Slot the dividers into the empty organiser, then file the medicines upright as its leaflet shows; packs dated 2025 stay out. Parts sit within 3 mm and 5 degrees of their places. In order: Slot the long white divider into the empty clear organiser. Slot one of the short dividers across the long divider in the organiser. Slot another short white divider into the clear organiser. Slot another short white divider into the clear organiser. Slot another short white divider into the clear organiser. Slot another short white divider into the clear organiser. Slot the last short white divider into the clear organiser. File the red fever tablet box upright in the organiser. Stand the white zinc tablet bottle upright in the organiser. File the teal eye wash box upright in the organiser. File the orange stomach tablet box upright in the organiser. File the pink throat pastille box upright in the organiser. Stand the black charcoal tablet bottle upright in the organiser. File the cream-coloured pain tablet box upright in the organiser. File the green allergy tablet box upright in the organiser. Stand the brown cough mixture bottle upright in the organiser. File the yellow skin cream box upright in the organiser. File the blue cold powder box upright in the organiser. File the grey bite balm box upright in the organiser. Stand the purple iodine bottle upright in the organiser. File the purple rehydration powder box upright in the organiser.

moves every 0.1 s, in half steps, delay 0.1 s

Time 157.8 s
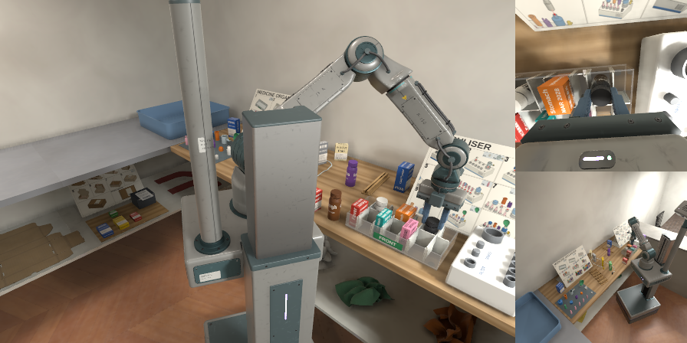C527 R628645436500600499570500428035e569529470

hold
R500502500500500500513
hold
hold
hold
R498490500
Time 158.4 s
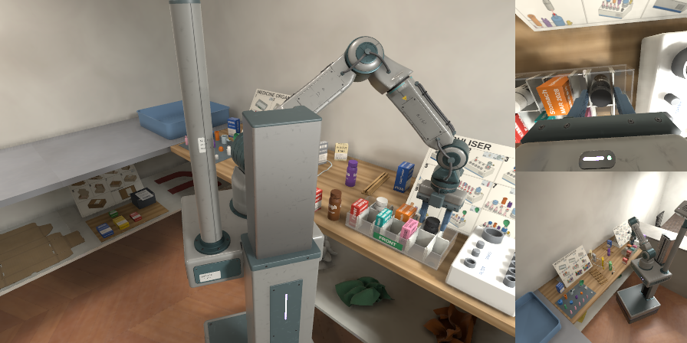C527 R628645436500600499570500428048e569530469

R498476500
R499462506
R498450516502504500500
R491452541502510500500
R484466572502516498500
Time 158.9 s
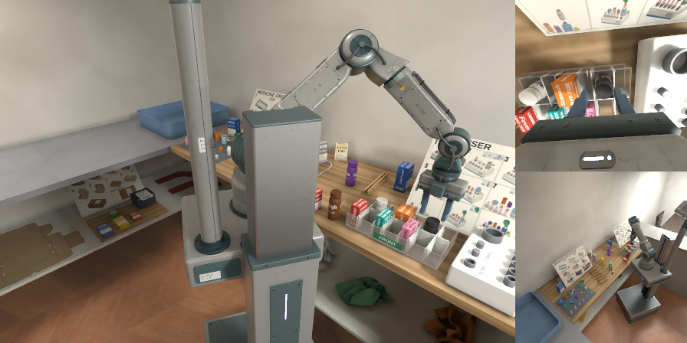C527 R627636439500600500568500427048e565525470

R479480597504520496500
R478488607504520496500e452488556
R476494609504520496503
R477496611504520496500
R478496609504520496500
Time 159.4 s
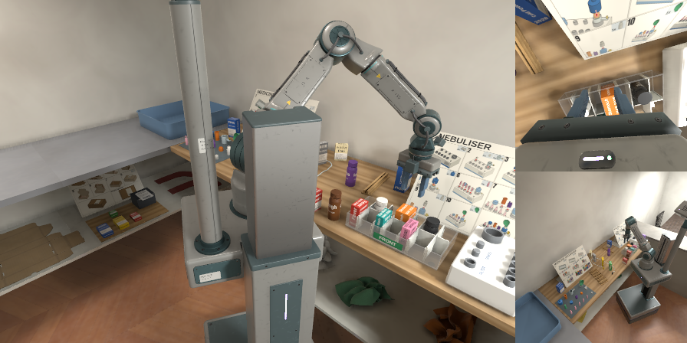C527 R621632466504600502553500415051e553520483

R478496607504520496500
R476496609502522496500
R476496609502522496500e450512556
R476498609504520496500e452516556
R478498607504520496500
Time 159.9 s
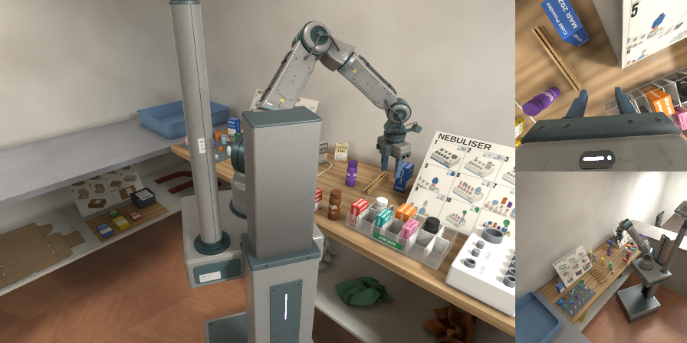C527 R615631495509600503535499406051e539521497

R478496607502520496500
R476496609501520494500
R476496609501520494500
R478496607501520494500
R478496607502520496500e455540547
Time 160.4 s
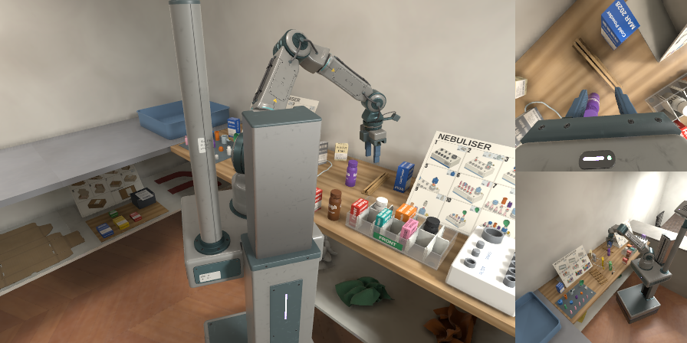C527 R609630525514599502517499401051e526527510

R476498609502520496500
R476498607501520494500
R478496607501520494500
R478496607501522494500
R476498607501522494500
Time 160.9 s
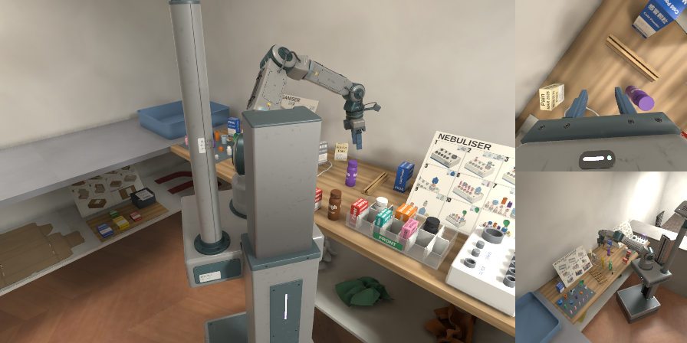C527 R602629554519598499497500400051e516539522

R476496603500520496500
R479496599500518496500e499564526
R483496582502516496500
R487494558502510496500
R493492531502506498500
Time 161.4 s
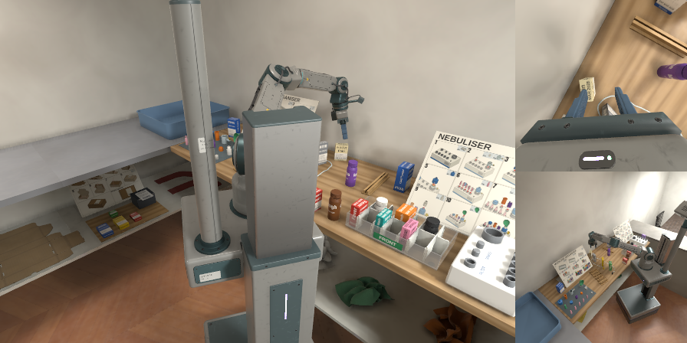C527 R597628580523597495480500402051e514554529

R499500512
R500506502
hold
hold
R500500500
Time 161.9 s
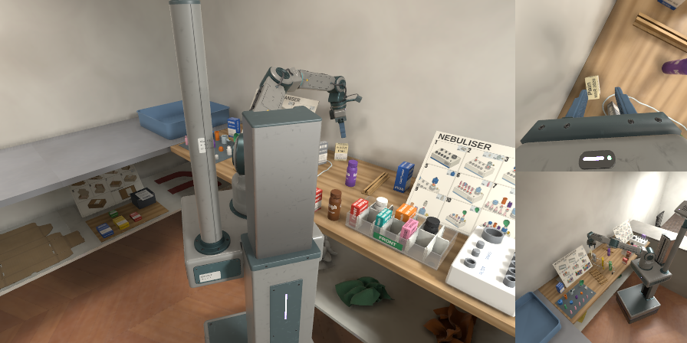C527 R596628582524597495478500402051e515557530

hold
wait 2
R502512504508500499513
R505522509516498496500
R506530513516498496500
R504534516514498496500
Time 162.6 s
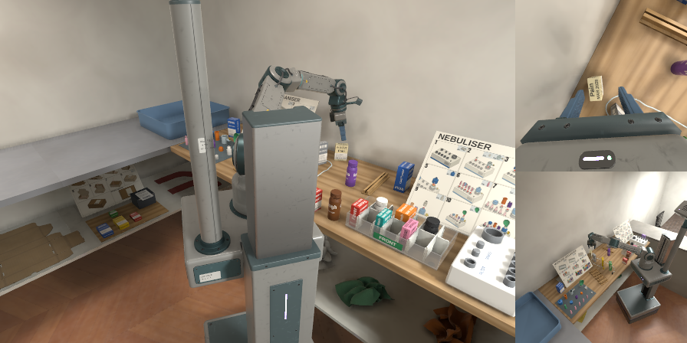C527 R597631583525597502479508402064e514556530

R503538512
R503538508504498500500
R501538506
R502536502
R500532500
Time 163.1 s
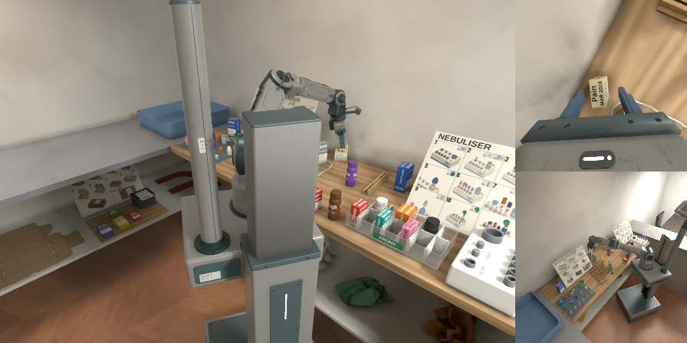C527 R598641586526596508480513403064e515559531

R500528498
R500516498
R500506500
hold
R500502500500500500462
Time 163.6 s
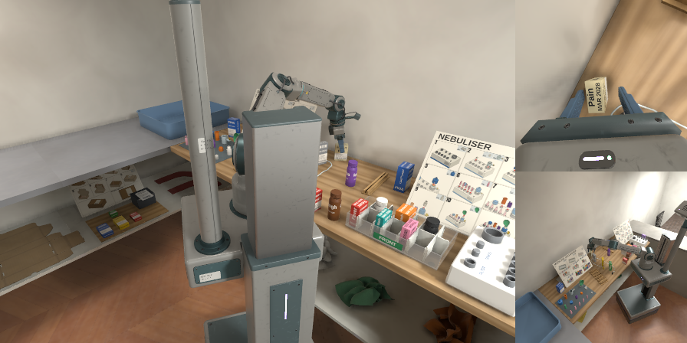C527 R598646586526596508480513403064e515562532

hold
hold
hold
R500496500
R500492500500500500495
R500490496496500500500
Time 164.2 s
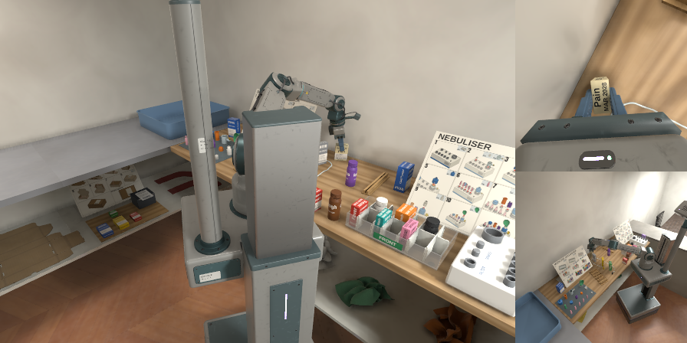C527 R598646586526596508480513403029e515562532

R499492492492500501500
R499494488490500501500
R496496486488500501500
R496496486488500503500
R497496488488500503500
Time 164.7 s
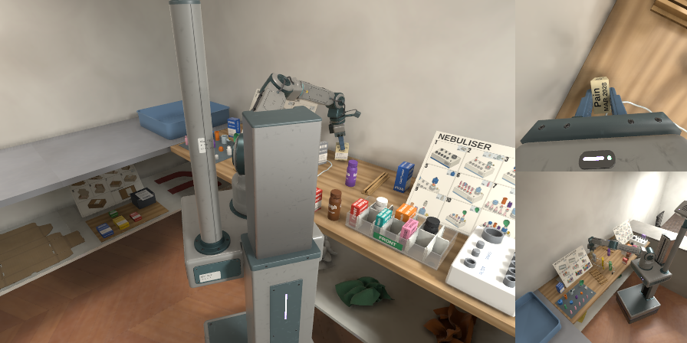C527 R597644583525597500481505402029e515563532

R499488490492500501500
R498476496496500500500
R500458496e494484497
R501442492500498500500e491472495
R503436473500494500500
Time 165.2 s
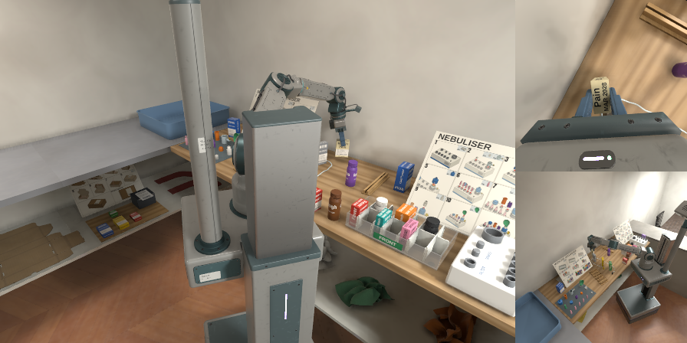C527 R597637581524597495481500402029e516562531

R507438443500488500500
R510448416500486500500
R511456402498484500500
R512464398498484500500e484428468
R512466398498484500500e490432463
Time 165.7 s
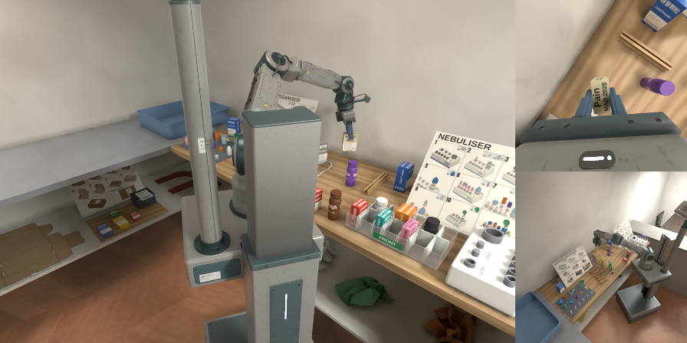C527 R599623562524597498493500400029e510543525

R512468398500484500500e499434458
R514472396500484500500e505436453
R516476393498484500500e511438452
R514480394498484500500e516442450
R512486394498484500500e520446445
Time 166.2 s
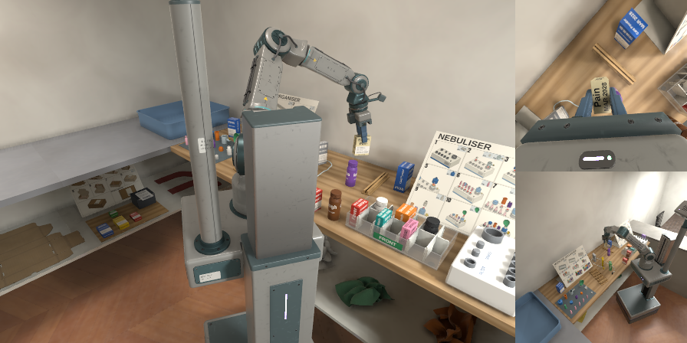C527 R603616534524597502509500400029e510525513

R514490392500484500500e524452443
R514494392500484500500
R514500392498484500500
R512504392498484500500
R514504392500484500500
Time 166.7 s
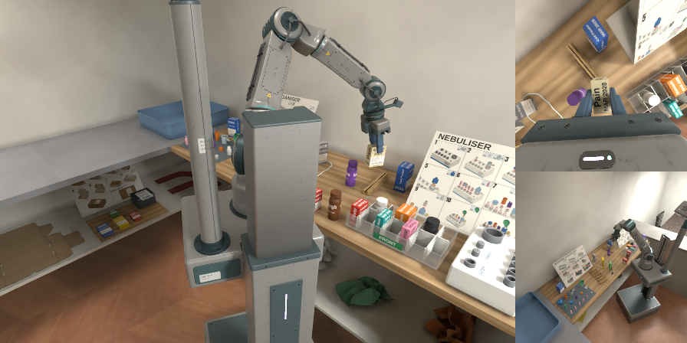C527 R607614505524597506524500403029e517512498

R514502392500484500500
R514502392500484500500e536478444
R512502394500484500500
R512504394498484500500
R512504392498484500500
